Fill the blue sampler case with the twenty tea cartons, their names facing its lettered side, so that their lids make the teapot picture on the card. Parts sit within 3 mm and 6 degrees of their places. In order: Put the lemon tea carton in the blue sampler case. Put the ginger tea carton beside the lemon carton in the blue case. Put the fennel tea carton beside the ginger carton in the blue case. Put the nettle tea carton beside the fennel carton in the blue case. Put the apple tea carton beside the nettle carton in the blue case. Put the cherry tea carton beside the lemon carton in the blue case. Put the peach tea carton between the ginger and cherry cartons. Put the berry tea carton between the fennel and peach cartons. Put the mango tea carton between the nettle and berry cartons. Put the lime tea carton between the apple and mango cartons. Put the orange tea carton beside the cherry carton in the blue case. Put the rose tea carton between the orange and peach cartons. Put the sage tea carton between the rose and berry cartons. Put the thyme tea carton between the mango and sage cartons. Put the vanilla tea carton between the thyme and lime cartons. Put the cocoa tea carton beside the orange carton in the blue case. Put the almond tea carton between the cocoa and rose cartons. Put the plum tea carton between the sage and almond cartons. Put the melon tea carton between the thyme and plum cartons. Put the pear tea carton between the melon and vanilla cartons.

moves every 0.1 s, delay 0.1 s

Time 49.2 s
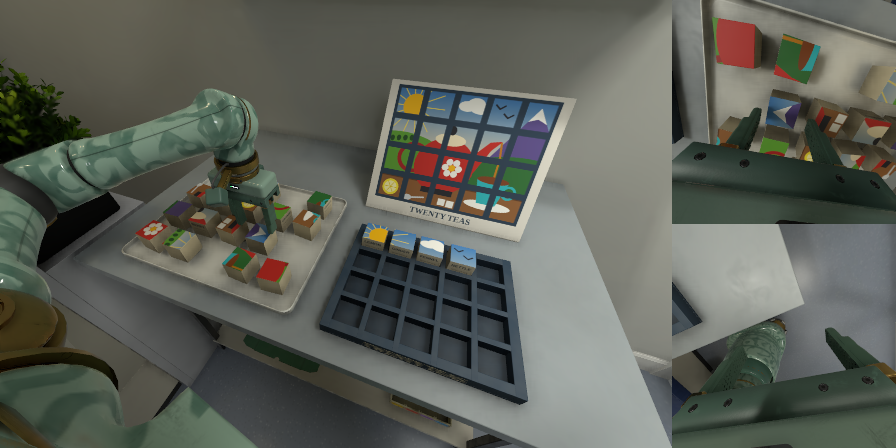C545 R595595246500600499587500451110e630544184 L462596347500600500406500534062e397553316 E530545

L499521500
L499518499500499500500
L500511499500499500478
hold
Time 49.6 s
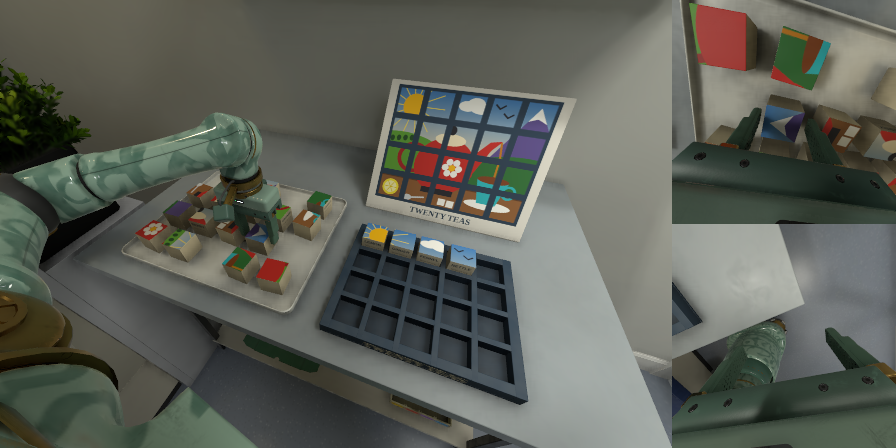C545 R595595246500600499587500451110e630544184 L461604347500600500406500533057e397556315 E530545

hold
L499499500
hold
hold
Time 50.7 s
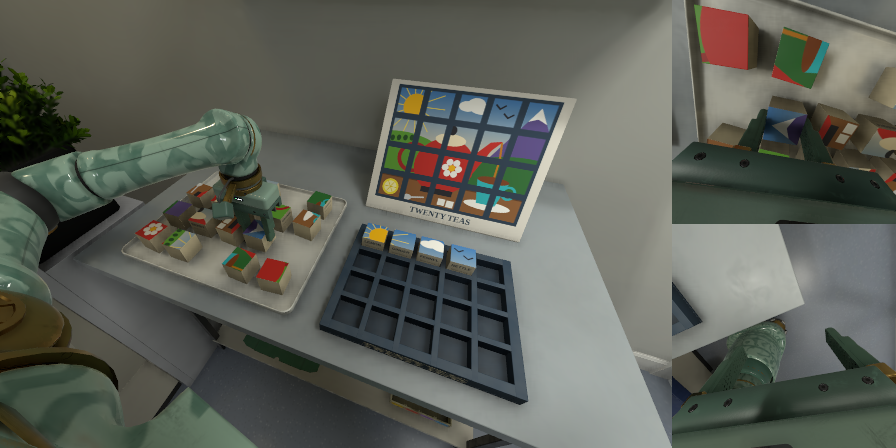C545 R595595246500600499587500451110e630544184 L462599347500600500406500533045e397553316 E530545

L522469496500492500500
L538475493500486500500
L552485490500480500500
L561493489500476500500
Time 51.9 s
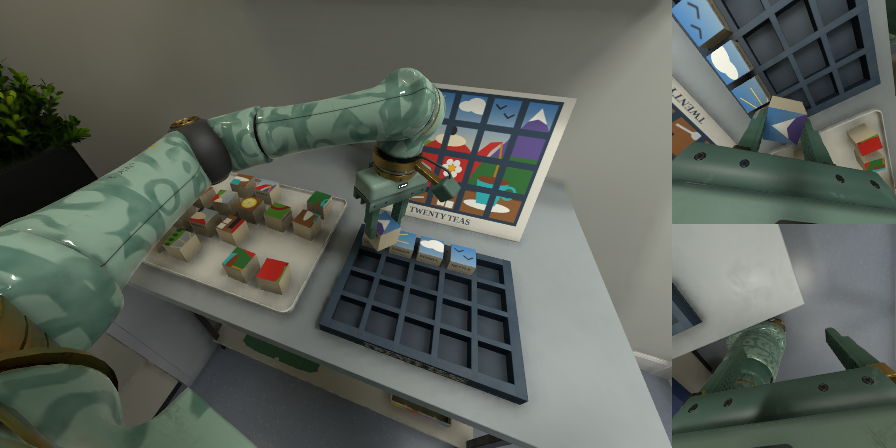C545 R595595246500600499587500451110e630544184 L531586335498600500417499444045e465545335 E530545

L566500487500474498500e561492481
L565500488501475498500
L563501489501475498500
L559501489501477498500
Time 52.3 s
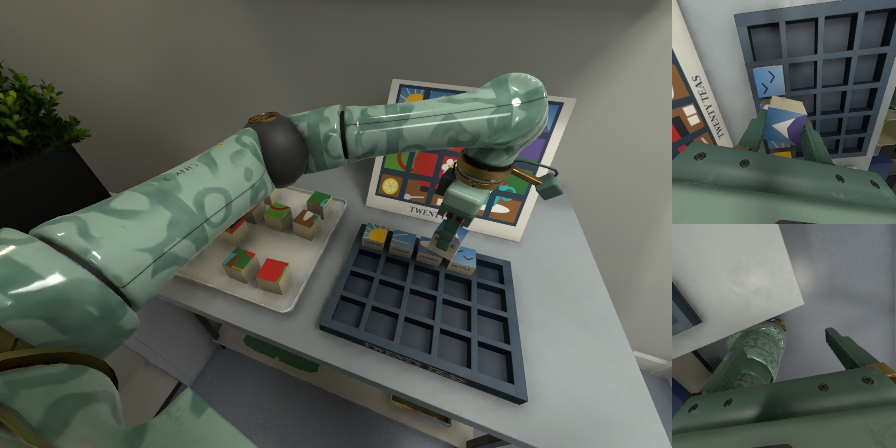C545 R595595246500600499587500451110e630544184 L556586331499600500441499420045e485542328 E530545

L545503492500483499500
L530506495500488499500
L515508498501494498500
L504509499
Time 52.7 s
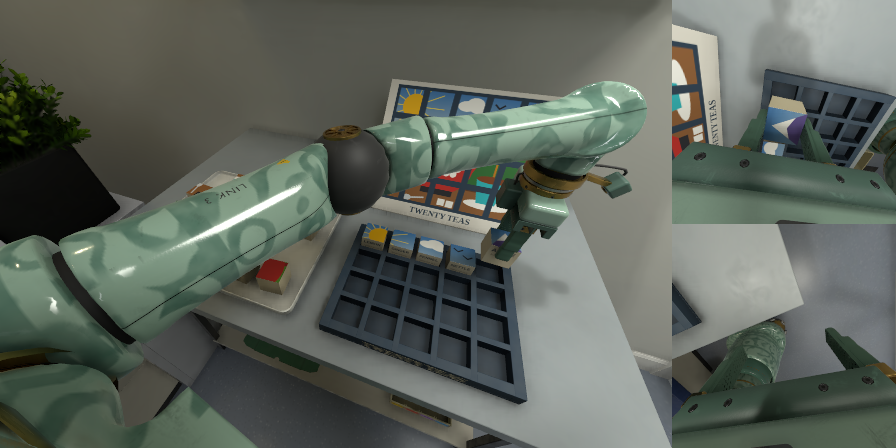C545 R595595246500600499587500451110e630544184 L577587327499600500465499406045e507539311 E530545

L500507500
L500504501
hold
L499500499
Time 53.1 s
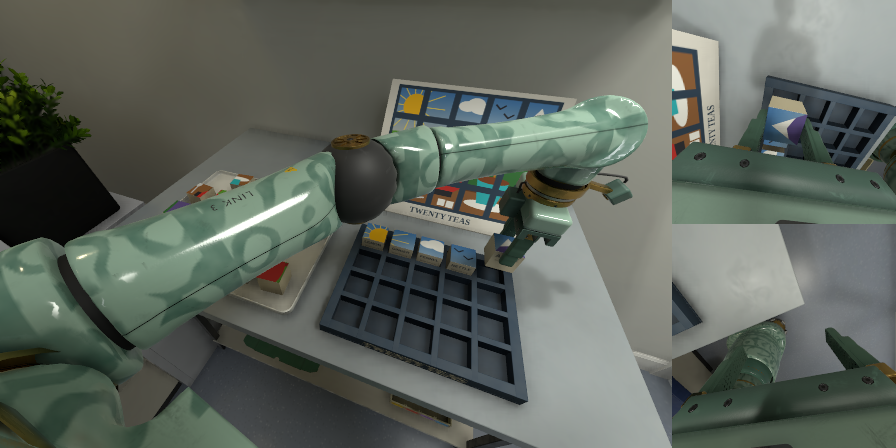C545 R595595246500600499587500451110e630544184 L578590327500600500466500406045e507541311 E530545

hold
hold
L500506499
L500512499
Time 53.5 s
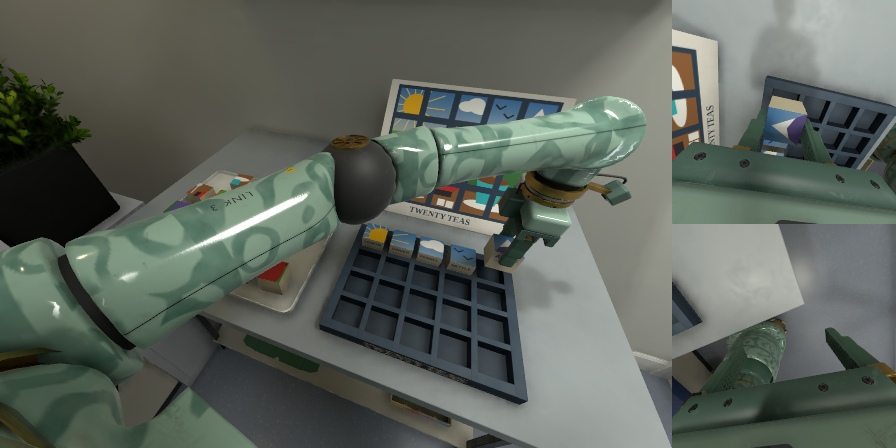C545 R595595246500600499587500451110e630544184 L578590327500600500465500406044e507541311 E530545

L500515499500501500500
L499515499
L499514499
L500511500
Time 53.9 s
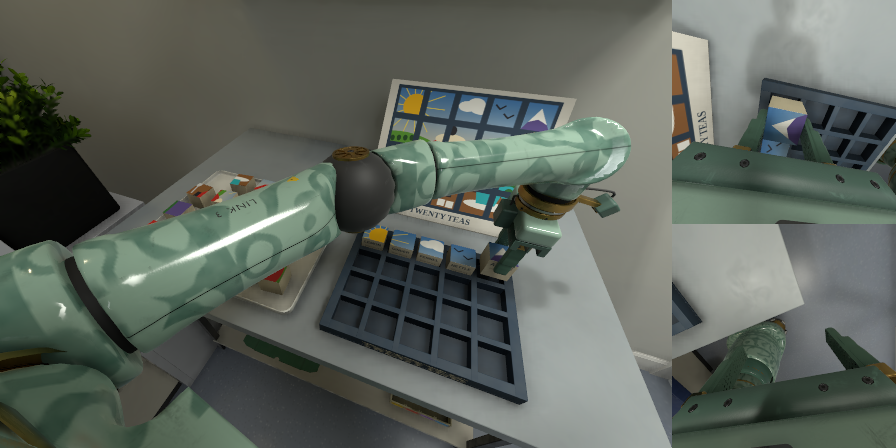C545 R595595246500600499587500451110e630544184 L578597327500600500465500406044e507545311 E530545

L500510500
L500510499
L499509499
L499506499500500500510
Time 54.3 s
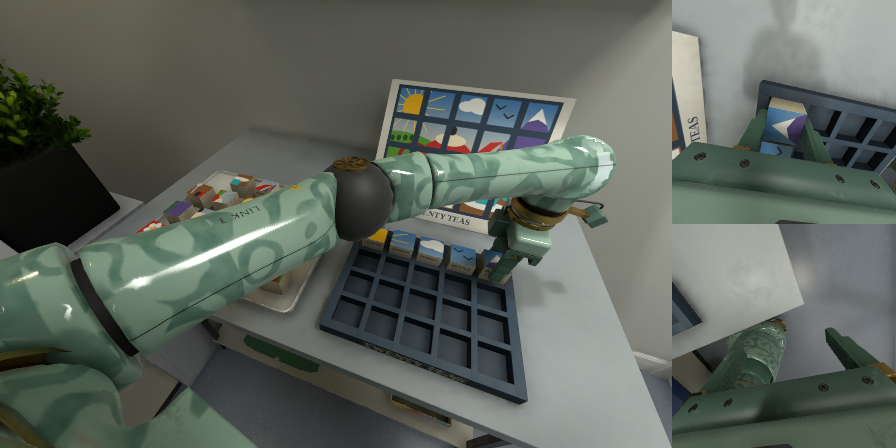C545 R595595246500600499587500451110e630544184 L578601327500600500465500406044e507547311 E530545

L499503499
hold
hold
hold
hold
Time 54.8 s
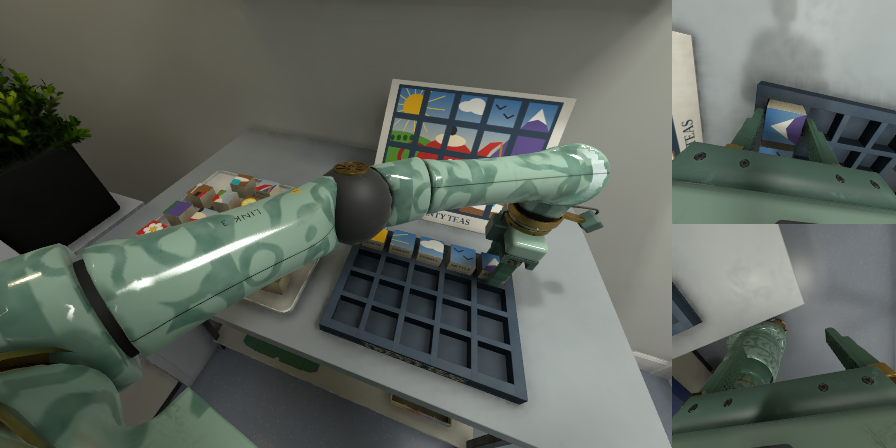C545 R595595246500600499587500451110e630544184 L578603327500600500465500406054e507548311 E530545

L500491500
L500481500
L497473500
L492470500500500500508
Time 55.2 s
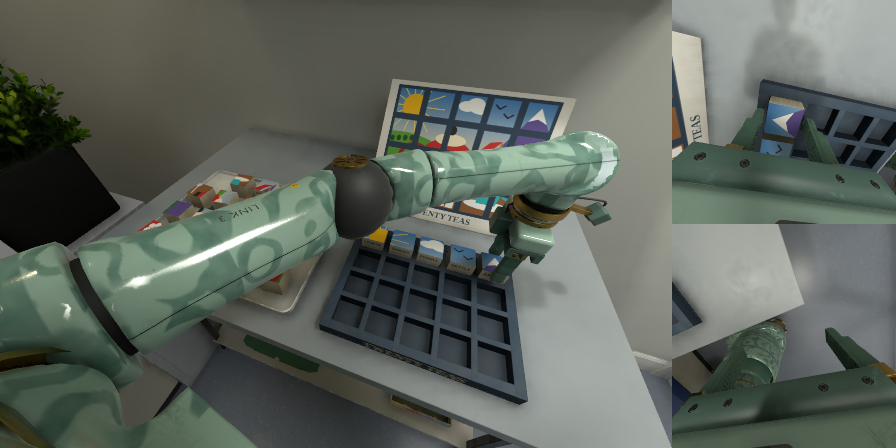C545 R595595246500600499587500451110e630544184 L577596327500600500465500406054e506545312 E530545

L480476502
L465485504
L450494505e449498539
L439498506
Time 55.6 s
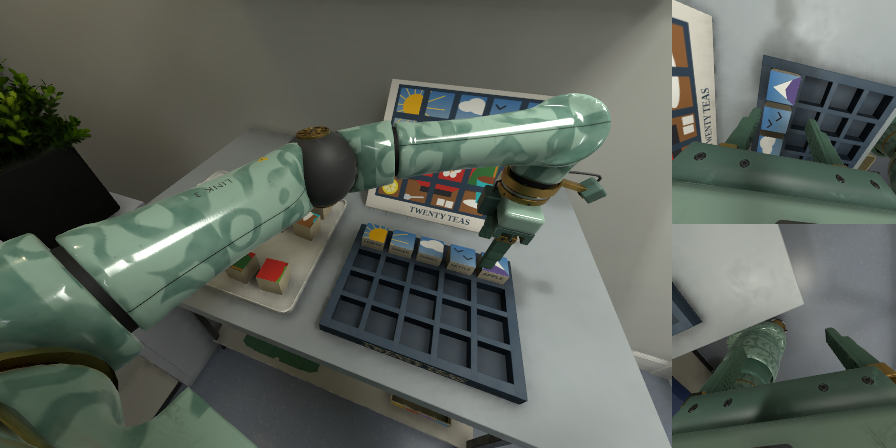C545 R595595246500600499587500451110e630544184 L566589328501600501465501406062e497543320 E530545

L435500506
L435500506
L435500506
L435500506
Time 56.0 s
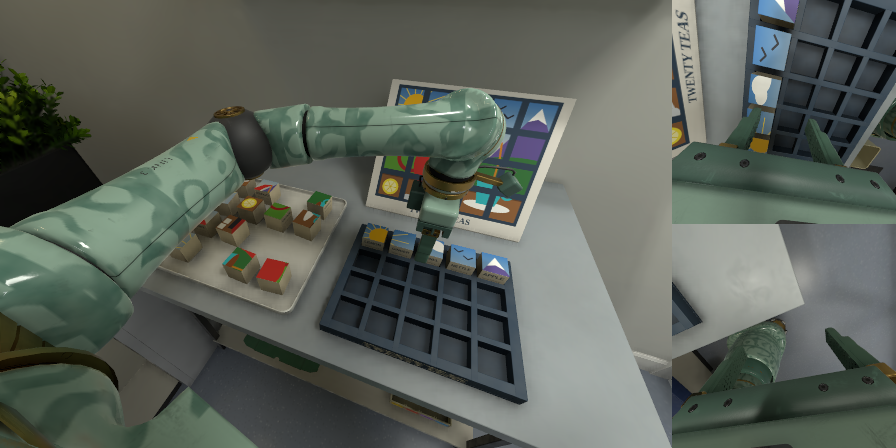C545 R595595246500600499587500451110e630544183 L535589331501600501465502406062e463542336 E530545

L435501506
L435500506e437503500
L435500506499499501500e437504494
L434501506
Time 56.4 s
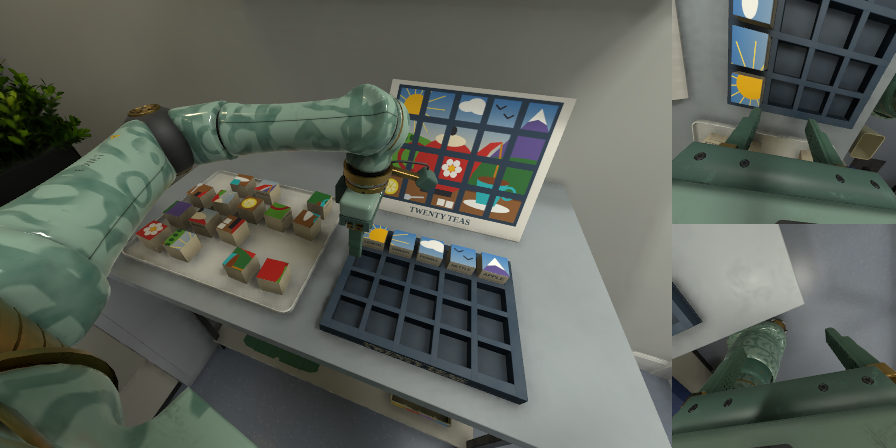C545 R595595246500600499587500451110e630544183 L507589334501600501465501406062e434543336 E530545

L435500507
L435500506
L435500506
L435500506
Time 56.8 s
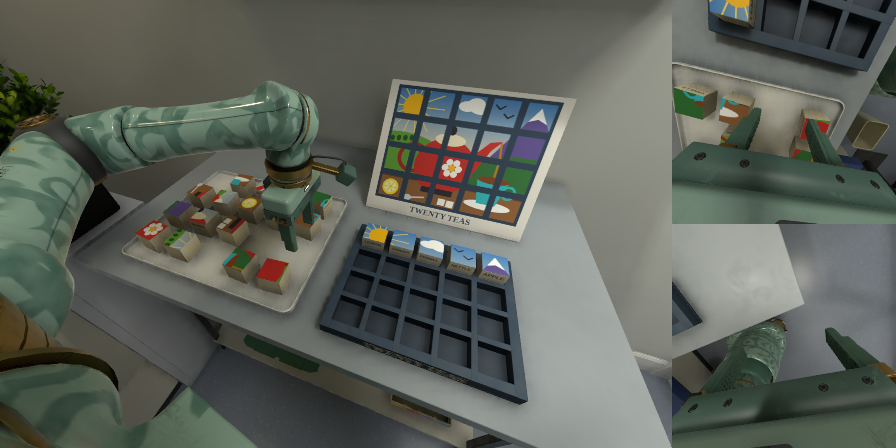C545 R595595246500600499587500451110e630544183 L479589336501600501466501406062e407542325 E530545

L435500506
L435501506
L435501507
L435502507500499501500
